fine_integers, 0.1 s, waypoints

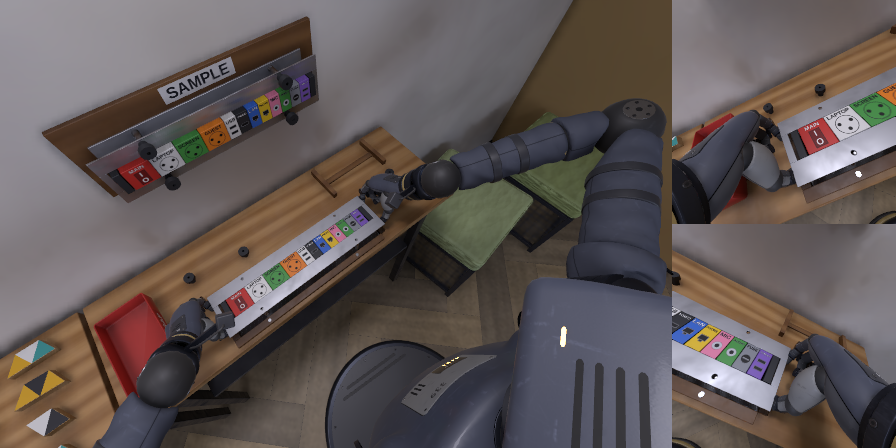R 483 -152 39, -3 26 -97, 100 9 0, 35, tips 12 12 125, 13 81 125, 6 43 72, -10 41 65, -21 40 58. L 440 275 38, 2 -26 -97, -99 -11 1, 30, tips 13 -16 124, 14 -79 125, 7 -44 69, -10 -41 61, -21 -40 56. Base. Camera 181 132 711, 41 -25 -88, -54 -84 -2
48288,-15234,3905,-19757,-21679,-2575,3516,1221,1218,12450,1315,8142,12486,648,4326,7210,-989,4070,6471,-2094,3966,5784,44046,27527,3834,21981,-19624,2794,3050,1279,-1583,12393,1399,-7881,12501,663,-4384,6899,-968,-4095,6133,-2150,-4001,5555,0,0,0

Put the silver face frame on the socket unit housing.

48229,-14871,3840,-19674,-21756,-2460,3477,1469,1210,12472,1503,8064,12515,649,4326,7266,-994,4073,6490,-2094,3965,5884,43984,27162,3744,21794,-19592,2616,3361,1501,-1364,12407,1530,-8030,12517,663,-4385,7136,-969,-4107,6259,-2136,-3954,5665,3,0,-2
